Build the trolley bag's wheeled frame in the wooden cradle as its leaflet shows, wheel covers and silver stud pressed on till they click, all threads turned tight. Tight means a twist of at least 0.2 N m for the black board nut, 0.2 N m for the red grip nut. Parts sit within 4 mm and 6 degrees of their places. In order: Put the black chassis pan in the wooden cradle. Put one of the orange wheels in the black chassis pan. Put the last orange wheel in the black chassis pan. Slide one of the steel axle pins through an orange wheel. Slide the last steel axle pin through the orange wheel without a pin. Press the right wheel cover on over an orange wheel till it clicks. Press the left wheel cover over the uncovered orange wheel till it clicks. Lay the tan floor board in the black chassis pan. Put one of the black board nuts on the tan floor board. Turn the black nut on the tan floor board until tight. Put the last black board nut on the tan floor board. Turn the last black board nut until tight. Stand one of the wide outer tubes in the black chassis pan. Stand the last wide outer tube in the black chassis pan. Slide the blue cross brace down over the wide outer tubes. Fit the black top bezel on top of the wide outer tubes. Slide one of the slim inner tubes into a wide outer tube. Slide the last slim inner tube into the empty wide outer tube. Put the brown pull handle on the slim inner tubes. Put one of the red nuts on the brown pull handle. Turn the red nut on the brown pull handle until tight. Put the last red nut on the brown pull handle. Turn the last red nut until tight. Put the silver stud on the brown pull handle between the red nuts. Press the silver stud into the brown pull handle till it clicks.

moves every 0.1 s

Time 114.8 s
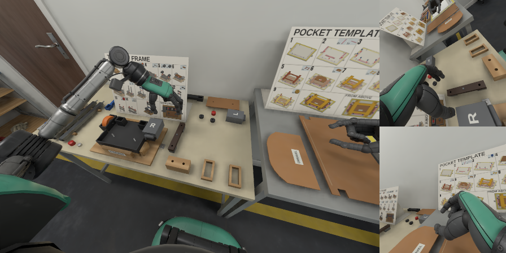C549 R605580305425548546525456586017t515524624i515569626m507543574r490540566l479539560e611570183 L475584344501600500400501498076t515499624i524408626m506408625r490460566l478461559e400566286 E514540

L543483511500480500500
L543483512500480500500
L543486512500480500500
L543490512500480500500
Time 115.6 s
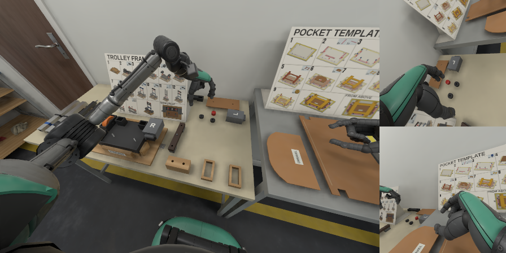C549 R605580305425548546525456586017t515524624i515569626m507543574r490540566l479539560e611570183 L510579354501600500416501445076t515499624i524408626m506408625r490460566l478461559e423567300 E514540

L543519513500481500500
L542520514501480500500
L542522513501480500500
L543522513501480500500
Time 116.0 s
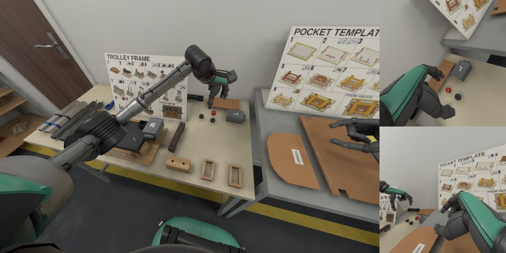C550 R604579305425548546525456586017t515524624i515569626m507543574r490540566l479539560e611570183 L527587359501600499434500425076t515499624i524408626m506408625r490460566l478461559e438567303 E514540

L543522513500480500500
L542522514500480500500
L541521514501480500500
L539521512501481500500
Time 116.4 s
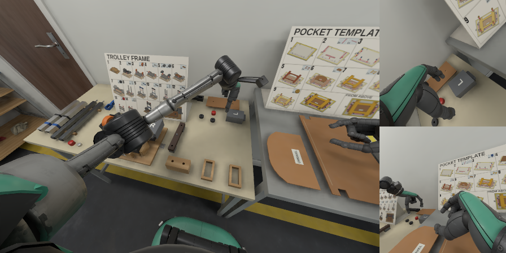C550 R604580305425548546525457586017t515524624i515569626m507543574r490540566l479539560e611570183 L544596365501600499457499410076t515499624i524408626m506408625r490459566l478461559e457567303 E514540

L533517510501485500500
L524514507501489501500e531486496
L512507505501493501500
L503503502
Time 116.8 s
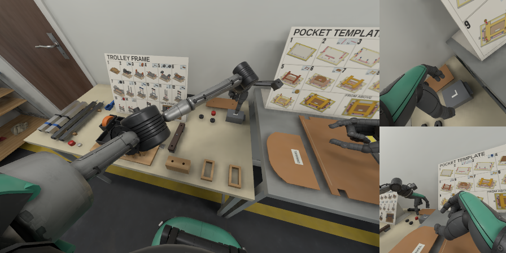C549 R604580305425548546525457586017t515524624i515569626m507543574r490540566l479539560e610570183 L552601368500600499470499405076t515499624i524408626m506408625r490460566l478461559e471562302 E514540

hold
hold
L500500500
L500505500
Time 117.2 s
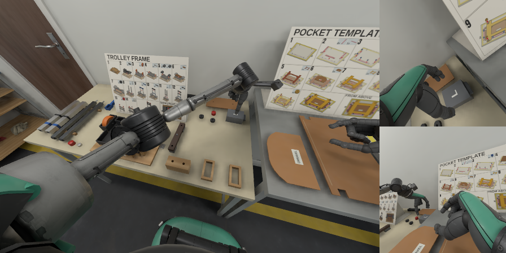C549 R605580305425548546525456586017t515524624i515569626m507543574r490540566l479539560e611570183 L552601368500600499470499405076t515499624i524408626m506408625r490460566l478461559e471562302 E514540

L500515501e498500501
L500523501e498501500
L499524502e499503499
L500521500e501505497
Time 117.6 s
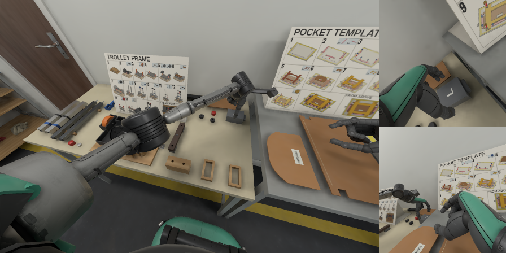C550 R605580305425548546525456586017t515524624i515569626m507543574r490540566l479539560e611570183 L552609368500600499470499405076t515499624i524408626m506408625r490460566l478461559e471562301 E514540

L500517500e500503498
L500514499e499501500
L500513500e499500500
L499510500e499500500
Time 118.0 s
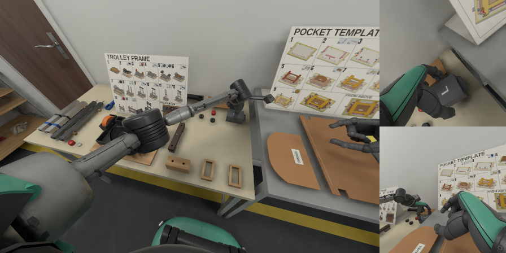C550 R605580305425548546525456586017t515524624i515569626m507543574r490540566l479539560e611570183 L552615368500600499470499405076t515499624i524408626m506408625r490459566l478461559e471563301 E514540

hold
hold
hold
L500500500t500494500i500505500m500505500
Lt500489500i500510500m500511500
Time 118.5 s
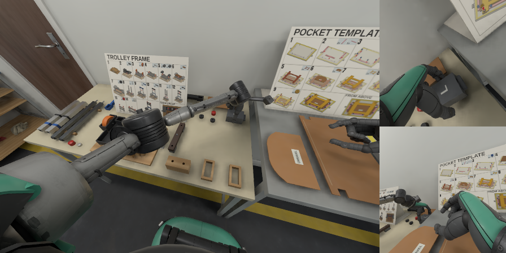C549 R605580305425548546525456586017t515524624i515569626m507543574r490540566l479539560e611570183 L552616368500600499470499405074t515498624i524409626m506409625r490460566l478461559e471563301 E514540

Lt500488500i500511500m500512500
Lt500499500i500501500m500503500
Lt501490500i500504500m500504499r500500499l500500499
Lt502474496i499511499m500511497r500500497l501500497
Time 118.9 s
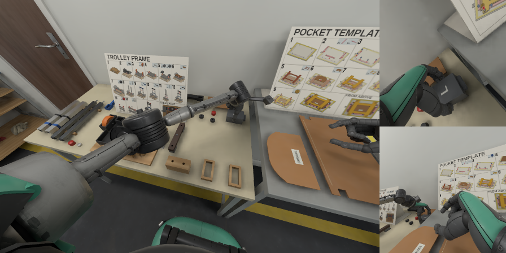C549 R605580305425548546525456586017t515524624i515569626m507543574r490540566l479539560e611570183 L552616368500600499470499405057t515489625i524417626m506418625r490459566l478461559e471563301 E514540

Lt503460490i499520497m499519495
Lt503461489i498521497m499520495r500500497l501499497
Lt503461488i498522496m499522494r500500497
Lt503464490i499521497m500521495r500500497l500500498
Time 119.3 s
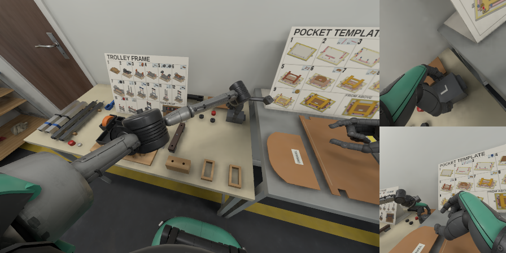C549 R605580305425548546525456586017t515524624i515569626m507543574r490540566l479539560e611570183 L552616368500600499470499405052t515485625i523418626m506419625r490459561l479460555e471563301 E514540

L500497500t502469492i499518497m500517496r500500497l500500498
L500492500t501473494i499515498m500515497r500500497l500500498
L500486500t501478496i499512499m500512498l500499498
L500484500t501481497i499510499m500510498r500499498l500499498
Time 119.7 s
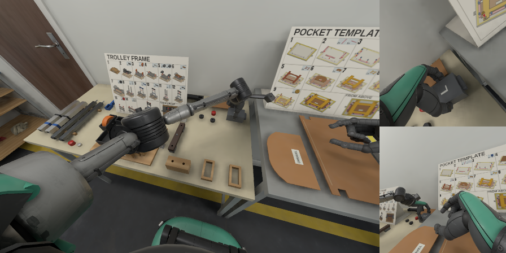C549 R605580305425548546525456586017t515524624i515569626m507543574r490540566l479539560e611570183 L552613368500600499470499405053t515487624i524419626m507419625r490460558l479460553e470563301 E514540

L499482500t500484497i499509499m500509498
L499481500t500485498i499508499r500499498l500499499
L499484500t501482497i499510499m500510498r499499499
L500491500t502476496i499512499m499512498r499499499
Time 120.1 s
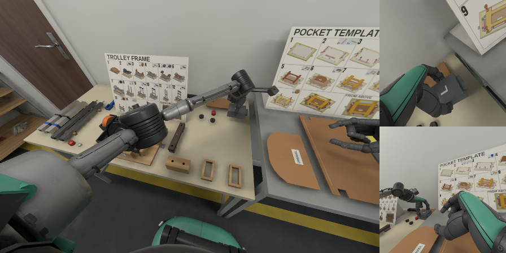C549 R605580305425548546525456586017t515524624i515569626m507543574r490540566l479539560e611570183 L552606368500600499470500405053t515487624i523419625m507419625r490458557l478458551e470561303 E514540

Lt502472495i499513498m499514497r499499499
Lr500499499
hold
L497499499m500513497
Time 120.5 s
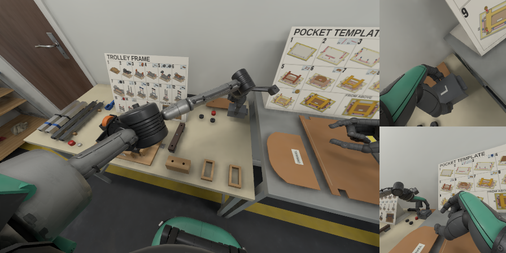C549 R605580305425548546525456586017t515524624i515569626m507543574r490540566l479539560e611570183 L552606368500600499470499405053t515487624i523419625m506420625r490457556l478458551e470560303 E514540

L486494498500504500500
L471488496500509500500t502474495
L457483494500513499500i499512499m500512498e443506509
L449480492500515499500t502475496i499511499e436503507
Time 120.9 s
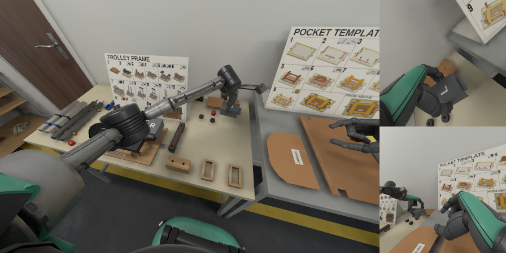C549 R605580305425548546525457586017t515524624i515569626m507543574r490540566l479539560e610570183 L540601366501600500458501409053t515487624i523419625m506419625r490457556l478458551e456562305 E514540

L445478491500516499500
L445478491500517500500
L445477492499517500500t501477496
L445477492499517500500
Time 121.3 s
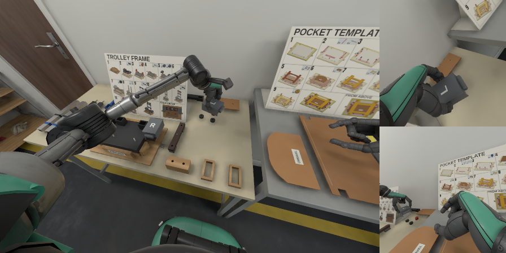C550 R605580305425547546525456586017t515524624i515569626m507543574r490540566l479539560e611570183 L518592363502600501439502421053t515487624i523419625m506419625r490457556l478458551e432562305 E514540

L445478492499517500500
L444479493500517500500
L443483493499516500500
L442487494499516500500e456487479
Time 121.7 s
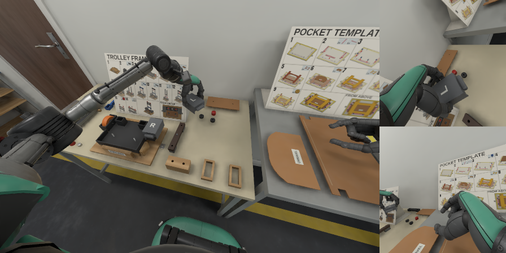C550 R605580305425548546525456586017t515524624i515569626m507543574r490540566l479539560e611570183 L496584360502600501422502437053t515487624i523419625m506419625r490457556l478458551e412559298 E514540

L442491495499517500500e460487478
L441494497499517500500e464488477
L440498497499517500500e469490477
L440500498499516500500e473490477
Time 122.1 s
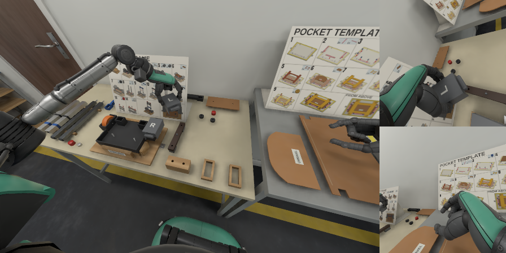C550 R605580305425548546525456586017t515524624i515569626m507543574r490540566l479539560e611570183 L473582358502600501410502457053t515487624i523419625m506419625r490457556l478458551e397554289 E514540

L440500497499516500500
L440500498499516500500
L440501498499516500500
L440501498499516500500
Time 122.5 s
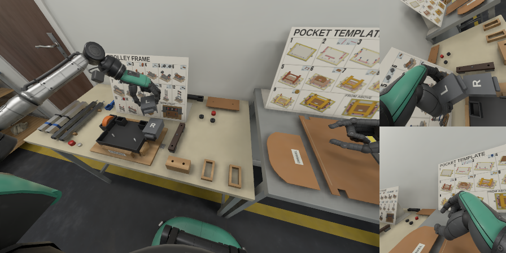C549 R605580305425548546525456586017t515524624i515569626m507543574r490540566l479539560e611570183 L449583357502600500403502477053t515487624i523419625m506419625r490457556l478458551e389550282 E514540

L440501497499517501500
L440501497500517501500
L441501497500516501500
L441501498499516500500
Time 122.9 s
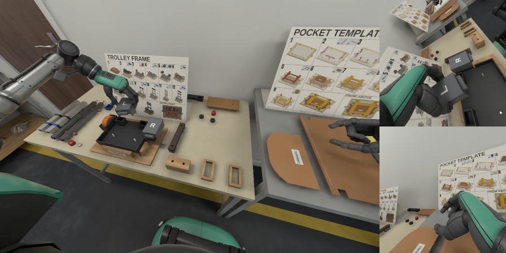C549 R605580305425548546525456586017t515524624i515569626m507543574r490540566l479539560e611570183 L425583355501600500400501500053t515487624i523419625m506419625r490457556l478458551e387548279 E514540

L440501498499516501500
L441501498499516501500
L447502498500515501500
L455505498500513501500
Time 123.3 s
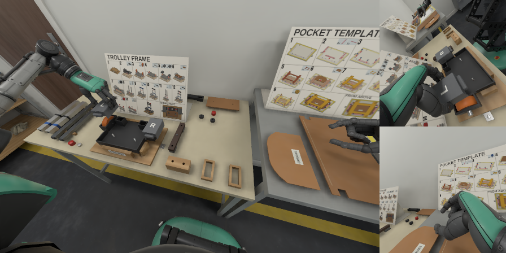C549 R605580305425548546525456586017t515524624i515569626m507543574r490540566l479539560e611570183 L403584354502600500402502521053t515487624i523419625m506419625r490457556l478458551e389548282 E514540

L471511498499508501500
L485516499499504501500
L496513500
L499506500e499498500
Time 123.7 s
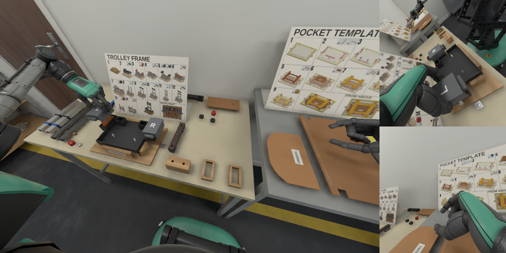C549 R605580305425548546525457586017t515524624i515569626m507543574r490540566l479539560e611570183 L397589354501600499403501526053t515487624i523419625m506419625r490457556l478458551e391548285 E514540

hold
hold
hold
hold
L499506500
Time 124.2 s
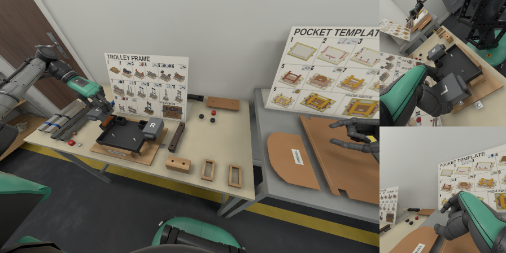C550 R605580305425548546525456586017t515524624i515569626m507543574r490540566l479539560e611570183 L397589354501600499403501526053t515487624i523419625m506419625r490457556l478458551e391547285 E514540

L499512499501501500500
L499518499
L500519500
L500516500
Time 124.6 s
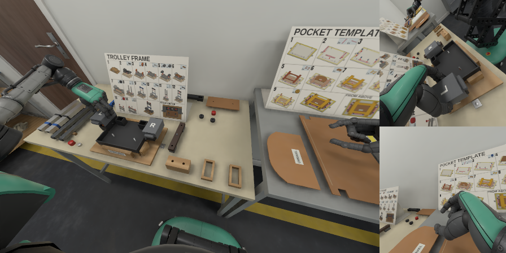C550 R605580305425548546525456586017t515524624i515569626m507543574r490540566l479539560e611570183 L397596354501600500404501527053t515487624i523419625m506419625r490457556l478458551e391549285 E514540

L499512500
L499509500
L499508500
L500505500
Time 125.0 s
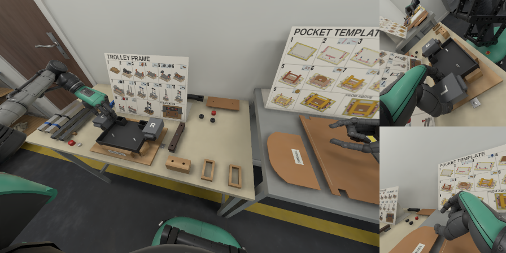C550 R605580305425548546525456586017t515524624i515569626m507543574r490540566l479539560e611570183 L397600354501600500404501527053t515487624i523419625m506419625r490457556l478458551e392551285 E514540

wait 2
Lt503470494i500515498m499515496
Lt503468493m499516496
L500503500
L500508500
L500512500
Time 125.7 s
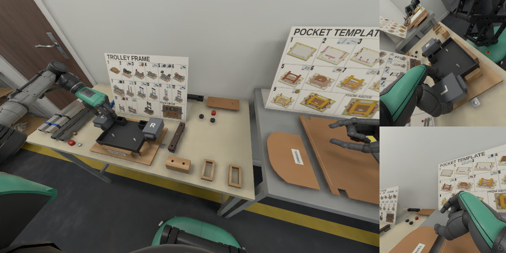C549 R604580305425547546525456586017t515524624i515569626m507543574r490540566l479539560e610570183 L397600354501600500404501527052t515487624i524419625m506420625r490457556l478458551e392551285 E514540

L499516500500500500500
L499517500t502469493i498514498m500514497
L499516500
L499512500
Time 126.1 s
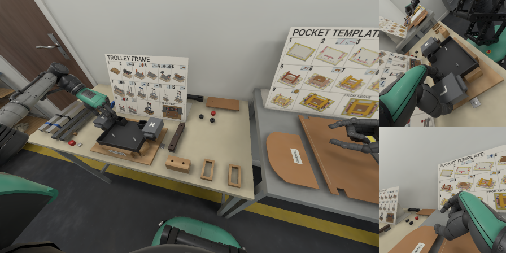C549 R604580305425547546525456586017t515524624i515569626m507543574r490540566l479539560e610570184 L396601355501600501404501527052t514488624i523421625m506421624r490457556l478458551e392552286 E514540

L499506500
L499501501
L499496501
L499493500t502470494
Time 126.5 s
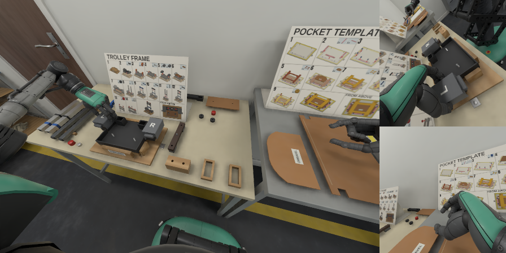C550 R604580305425548546525456586017t515524624i515569626m507543574r490540566l479539560e611570183 L397600354501600500404500527052t515487624i523420625m506420625r490457556l478458551e392551285 E514540

hold
Lt502472495
hold
hold
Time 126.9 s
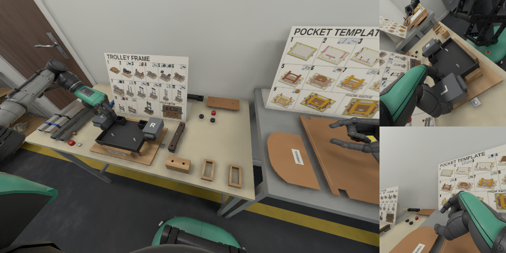C550 R605579305425548546525456586017t515524624i515569626m507543574r490540566l479539560e611570183 L397599354500600500404500527053t515487624i523419625m506419625r490457556l478458551e391551284 E514540

Lt502473495i499514498
Lt502474495
L500500500
L500503500
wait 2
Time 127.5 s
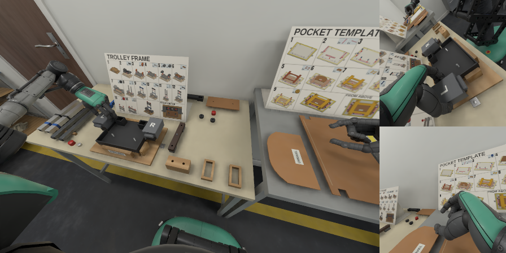C550 R605579305425548546525456586017t515524624i515569626m507543574r490540566l479539560e611570183 L397600354501600500404500527053t515487624i524419625m506419625r490457556l478458551e392551285 E514540

hold
hold
hold
L501499499
hold
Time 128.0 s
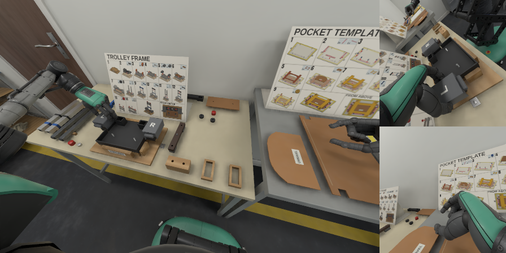C550 R605580305425548546525456586017t515524624i515569626m507543574r490540566l479539560e611570183 L397600354501600500404501527053t515487624i524419625m506420625r490457556l478458551e392551285 E514540

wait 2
L500499499t500486499i500507500m500507499
Lt501500500i500501500m500501500
Lt500501500i500499500m500499500
Lt500501500i500498500m500498500
Lt500501500i500498500m500498500
Lt500502500i500497500m500497500
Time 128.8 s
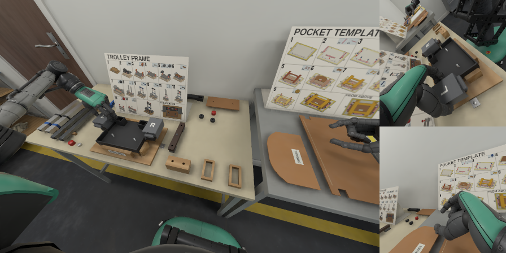C550 R605580305425548546525456586017t515524624i515569626m507543574r490540566l479539560e611570183 L397600354501600500404501527058t515490624i524417626m506417625r490457556l478458551e392551284 E514540

Lt500507500i500492500m500492500r500500503l501502502
Lt500506500i500494500m500494500r500501504l501503503
Li500497500r500502507l500502505
Lt500501500
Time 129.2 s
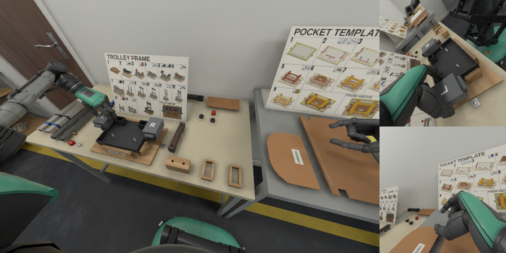C550 R605580305425548546525456586017t515524624i515569626m507543574r490540566l479539560e611570183 L397600354501600500404501527071t515496624i524411626m506411625r490459562l478461555e392551285 E514540

L500497500r500500503l500500503
L500492500t500499500r500500502
L500487500r500500502l501500502
L500485500
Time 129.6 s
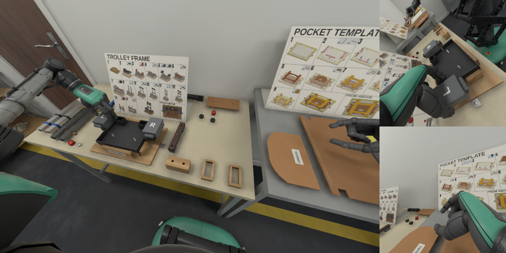C550 R605580305425548546525456586017t515524624i515569626m507543574r490540566l479539560e611570183 L397597354501600500404501527070t515496624i524411626m506411625r490459565l479461558e391550284 E514540

L500483500r500500502l500500502
L500481500l500500501
L500484500
L500491500
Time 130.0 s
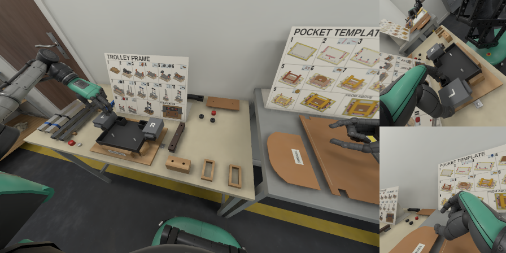C550 R605580305425548546525456586017t515524624i515569626m507543574r490540566l479539560e611570183 L397590354501600500404501527070t515496624i524411626m506411625r490459566l478461559e391548285 E514540

hold
hold
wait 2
R500486500 L505490499500497500500
R500471500 L511479499500495500500
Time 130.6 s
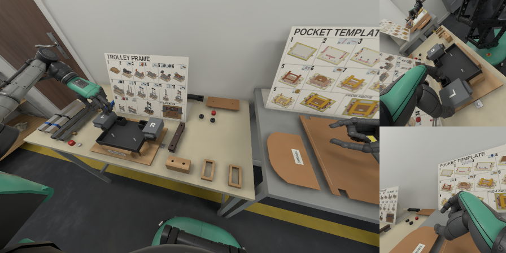C550 R605578305425547546525457586017t515524624i515569626m507543574r490540566l479539560e611570183 L398589354501600500403501526070t515496624i524411626m506411625r490459566l478461559e391548284 E514540

R500458499 L516468499500493500500
R499455499e510480499 L519463499500491500500e492489492
R500459500 L520461499500490500500
R500469500 L519463499501491500500
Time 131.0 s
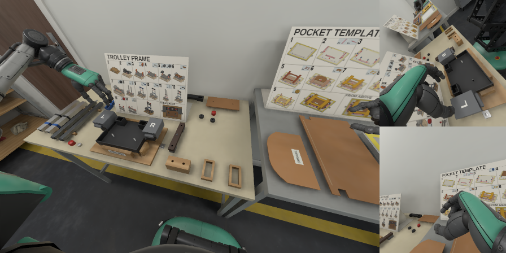C549 R605561305425548546525456586017t515524624i515569626m507543574r490540566l479539560e615563183 L405575354500600500401500514070t515496624i524411626m506411625r490459566l478461559e387544281 E514540

R500483500 L515471499501493499500
L511478499500495499500
L506488500
L503496500500499500500
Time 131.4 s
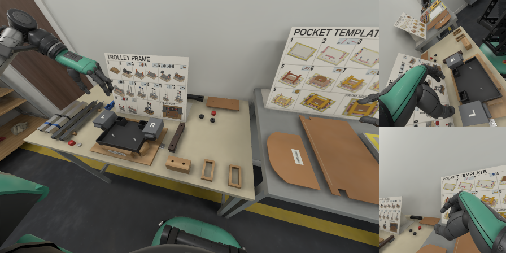C549 R605557305425548546525456586017t515524624i515569626m507543574r490540566l479539560e615561183 L409566354501600501400501507070t515496624i524411626m506411625r490459566l478461559e387543281 E514540

L500500500
hold
hold
hold
B500499500
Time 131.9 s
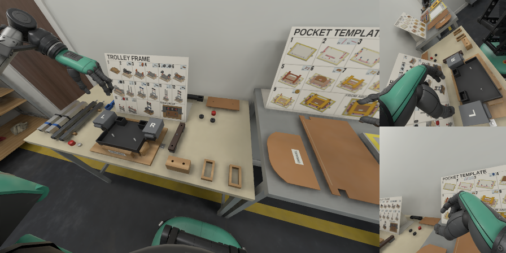C549 R605557305425547546525456586017t515524624i515569626m507543574r490540566l479539560e615562183 L409566354501600501400501507070t515496624i524411626m506411625r490459566l478461559e387543280 E514540

B500492500
B500480499
B500466499
B500455499
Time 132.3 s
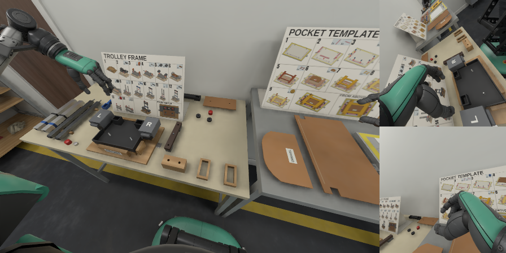C550 R605556305425548546525456586017t515524624i515569626m507543574r490540566l479539560e617561183 L410567353501600501400501507070t515496624i524411626m506411625r490459566l478461559e388543280 E514540

B500447499
B500445498
B501448498
B501455499
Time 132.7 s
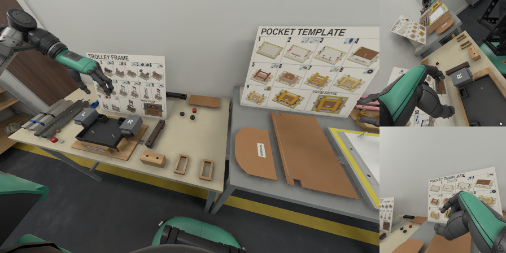C549 R605557305425547546525456586017t515524624i515569626m507543574r490540566l479539560e615562183 L409566354500600501400500507070t515496624i524411626m506411625r490459566l478461559e386543281 E514540

B500466499
B500480499
hold
hold
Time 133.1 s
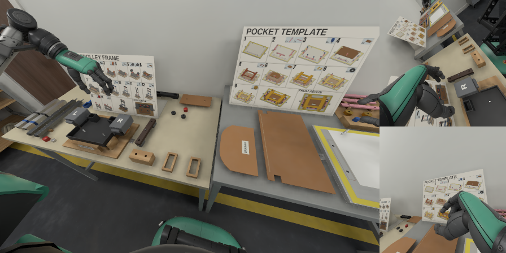C549 R605557305425547546526456586017t515524624i515569626m507543574r490540566l479539560e614562184 L409565354500600501400500507070t515496624i524411626m506411625r490459566l478461559e385543281 E514540

hold
hold
hold
hold
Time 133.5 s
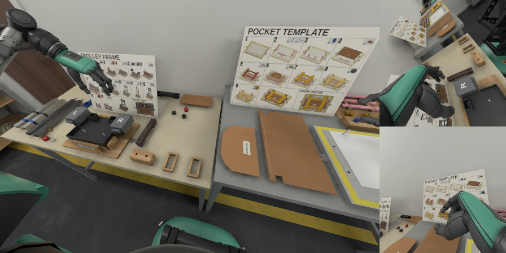C549 R605557305425547546525456586017t515524624i515569626m507543574r490540566l479539560e615562183 L409566354501600501400501507070t515496624i524411626m506411625r490459566l478461559e386543280 E514540

hold
hold
hold
hold
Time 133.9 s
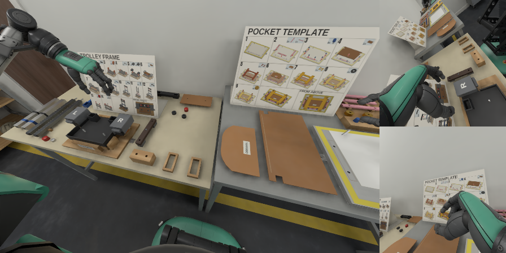C550 R605557305425547546525456586017t515524624i515569626m507543574r490540566l479539560e615562183 L409566354501600501400501507070t515496624i524411626m506411625r490459566l478461559e387543280 E514540

R501501500 L501500500
R501506500e492528508 L500506500e502513503
R501515500e483558517 L500516501499500500500e504529506
R501524502e478575525 L500526501e505541508
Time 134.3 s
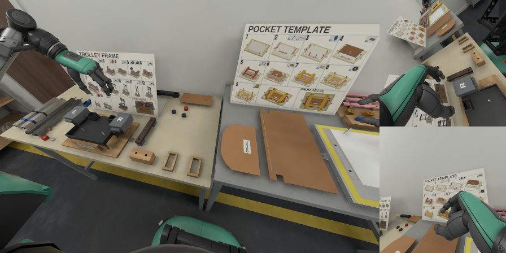C550 R605557304425547546525456586017t515524624i515569626m507543574r490540566l479539560e612570185 L409566353501600501400501507070t515496624i524411626m506411625r490459566l478461559e387545281 E514540

R501526502499500500500e478570526 L501527502e505543508
R501522501e480560526 L500522501e504540507
R500514498501500499500e484549524 L500514499501500500500e505535507
R500504497e488534520 L499504497e505524506
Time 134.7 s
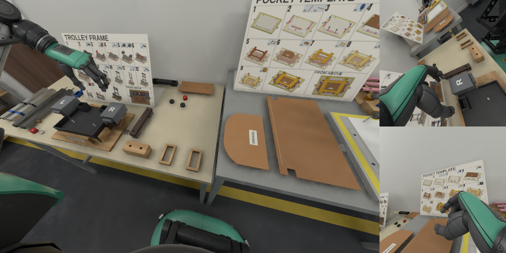C553 R603555299425547545525457587017t515524624i515569626m507543574r490540566l479539560e603583190 L408564347501600500400501506070t515496624i524411626m506411625r490459566l478461559e387549278 E514540

R500498498e493516512 L499499498e504511504
hold
R499500499500500500500
hold
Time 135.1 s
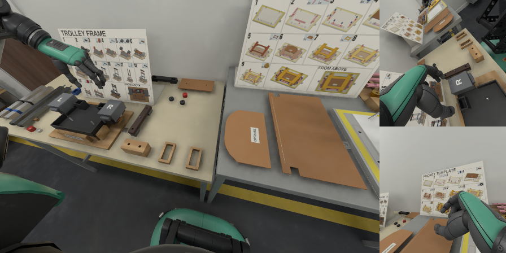C553 R603553298425547546525456586017t515524624i515569626m507543574r490540566l479539560e601585193 L407562346501600501400501506070t515496624i524411626m506411625r490459566l478461559e388551278 E514540

R500500500
L507501502500498500500t500505500i500495500m500495500
L519501506500493500500t500511500i500489500m500489500e496497496
L533503510500488500500t500515499i500485499m500485500e494493494
